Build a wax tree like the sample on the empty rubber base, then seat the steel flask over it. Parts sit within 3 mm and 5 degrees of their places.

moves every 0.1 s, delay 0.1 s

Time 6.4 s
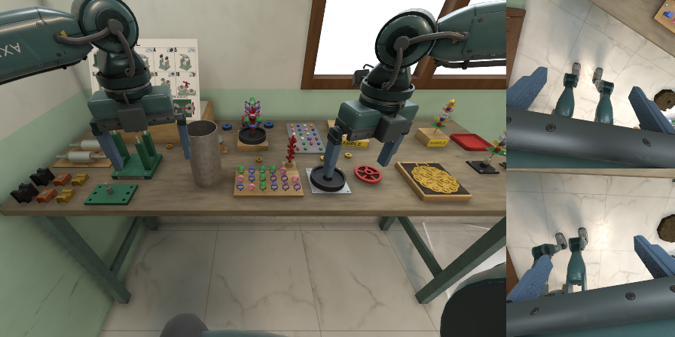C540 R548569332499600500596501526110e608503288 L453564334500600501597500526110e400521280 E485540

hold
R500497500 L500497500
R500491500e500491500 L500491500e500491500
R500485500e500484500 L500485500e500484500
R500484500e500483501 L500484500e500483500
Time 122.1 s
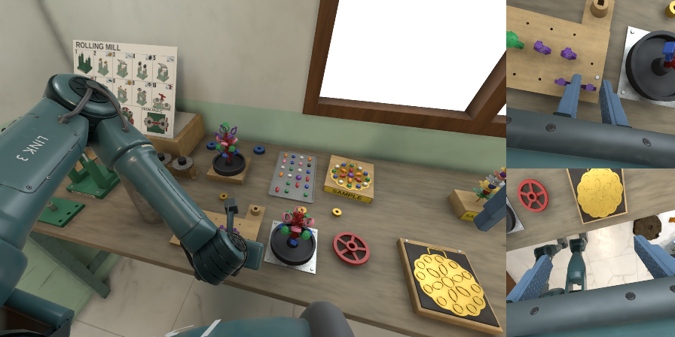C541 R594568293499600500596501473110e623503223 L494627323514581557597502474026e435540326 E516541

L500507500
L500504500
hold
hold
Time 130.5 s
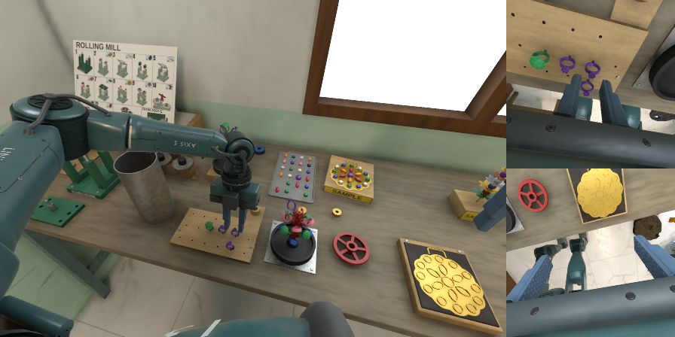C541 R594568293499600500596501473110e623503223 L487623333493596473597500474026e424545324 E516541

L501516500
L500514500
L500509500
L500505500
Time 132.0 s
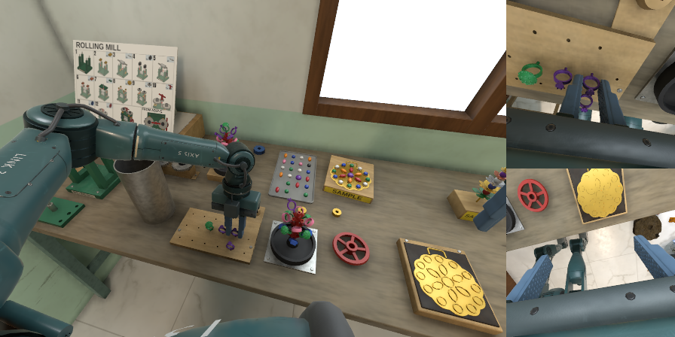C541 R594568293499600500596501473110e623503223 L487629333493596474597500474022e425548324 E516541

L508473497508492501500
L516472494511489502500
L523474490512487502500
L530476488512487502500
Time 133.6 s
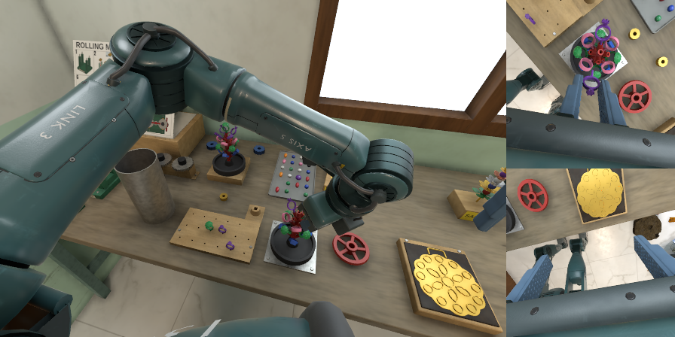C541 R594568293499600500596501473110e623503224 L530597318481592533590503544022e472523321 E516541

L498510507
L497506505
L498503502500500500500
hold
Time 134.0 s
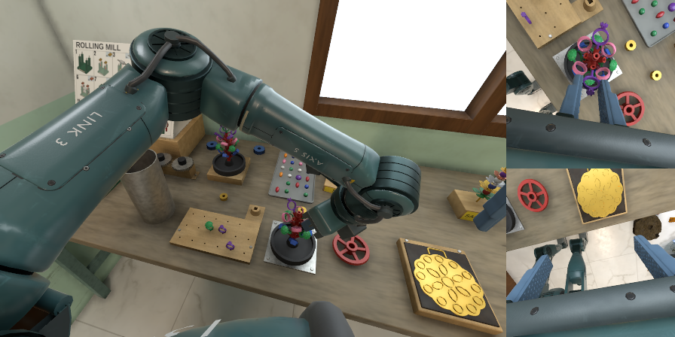C541 R594568293499600500596501473110e623503223 L530600321477590538586500551022e475525320 E516541

hold
L500500501
L500501502
L499502503
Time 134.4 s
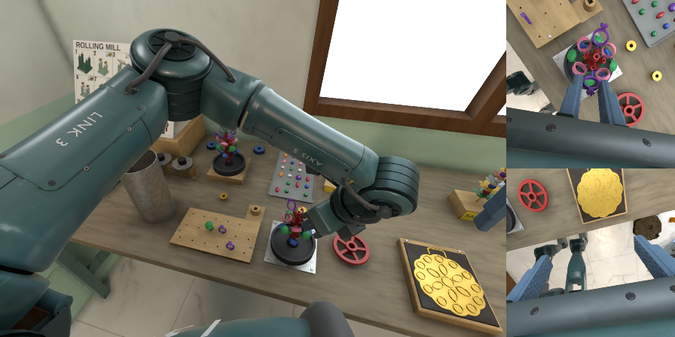C541 R594568293499600500596501473110e623503223 L530600321477590538586500551022e475525320 E516541

L499503502
L498504502
L498504503
L498504503
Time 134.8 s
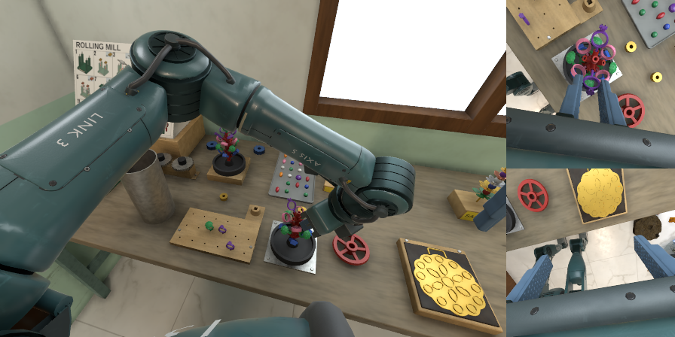C541 R594568293499600500596501473110e623503223 L530601322477590538586500551022e475525320 E516541

L498504503
L499503502
hold
hold
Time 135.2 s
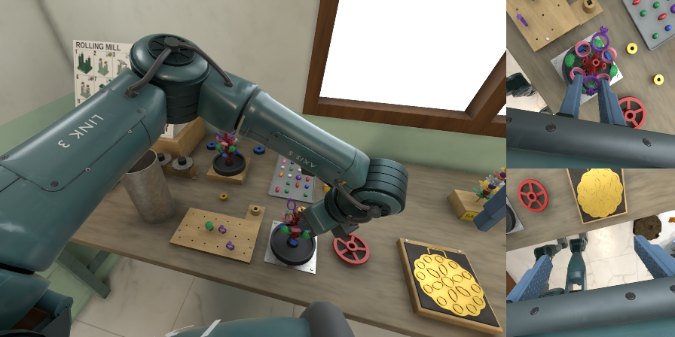C541 R594568293499600500596501473110e623503223 L529603323477590538586500551022e474526320 E516541

L500500500500500500504
hold
L500499500
L502493496
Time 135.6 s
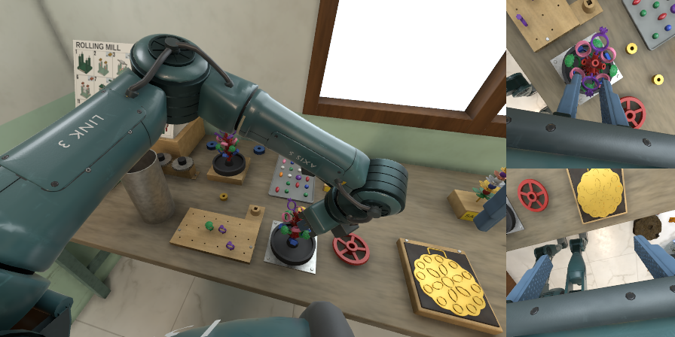C541 R594568293499600500596501473110e623503223 L529603323477590538586500551026e474526320 E516541

L504486492499500500500
L504481489496503500500
L500482489493507499500
L489488492490511498500
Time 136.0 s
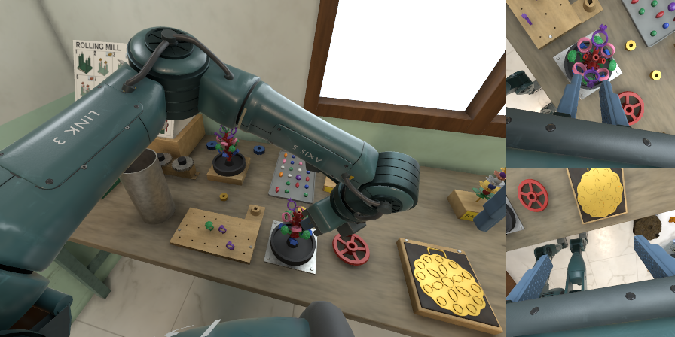C541 R594568293499600500596501473110e623503223 L530598320478591536587501550026e474524320 E516541

L478496496488513498500
L470504499486513498500
L467510501486513498500
L465513503487513498500
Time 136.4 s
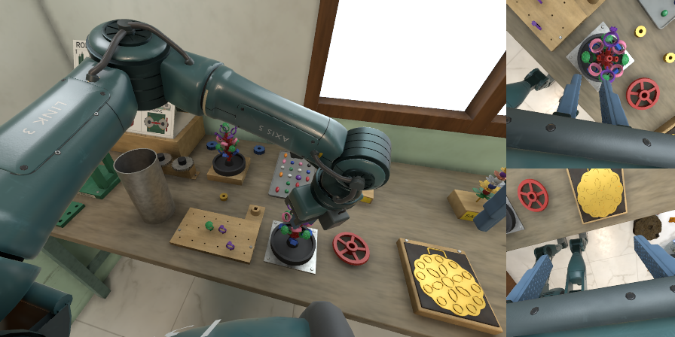C541 R594568293499600500596501473110e623503223 L524595318485595526593505536026e460523324 E516541

L465515504487514498500
L465516504486514498500
L465518505486513498500
L464519505487513499500
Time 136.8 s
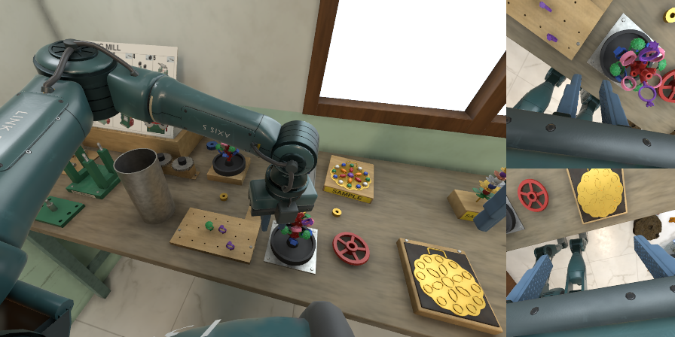C541 R594568293499600500596501473110e623503223 L508602320492599507599507512026e440529326 E516541

L465520505487514499500e462512494
L466521505487514498500
L469522505487514498500
L474524504487513498500
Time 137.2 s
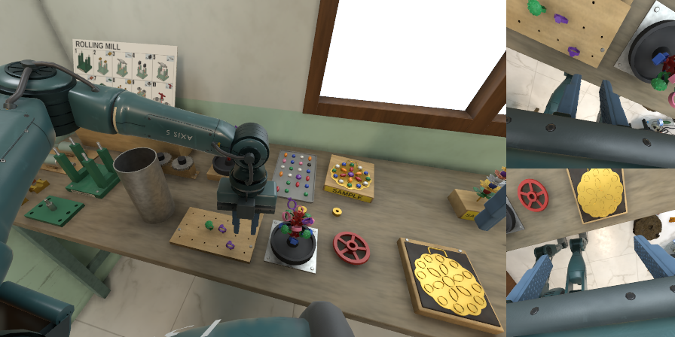C541 R594567293499600500596501473110e623503223 L493610322494599489600505492026e424535324 E516541

L481525503489512498500
L490521501493508499500
L497516500496504500500
L500508500
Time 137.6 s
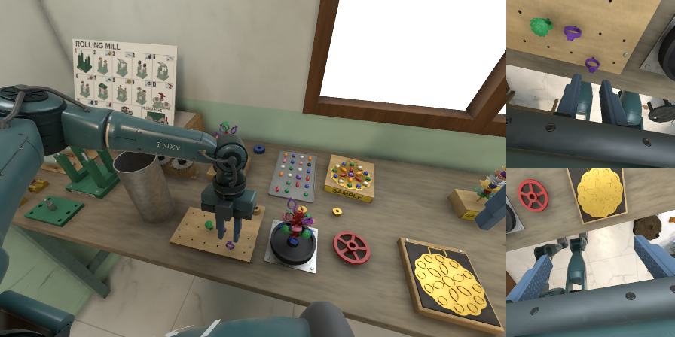C541 R594567293499600500596501473110e623503223 L485619323494597475597500475026e419542322 E516541

L500503500
hold
hold
L501506500
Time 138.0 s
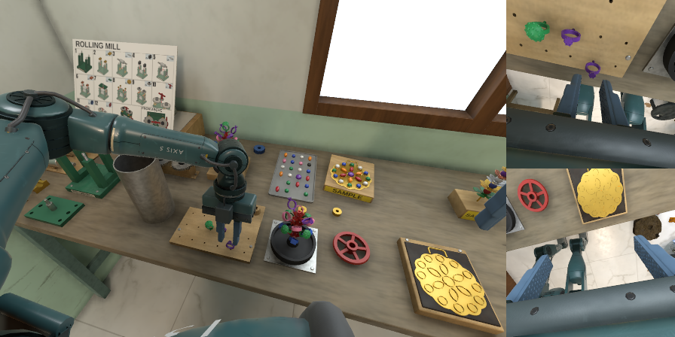C541 R594567293499600500596501473110e623503223 L485622323493596474597500474026e419543323 E516541

L501512500501500500500
L500516500
L500516500
L500512500
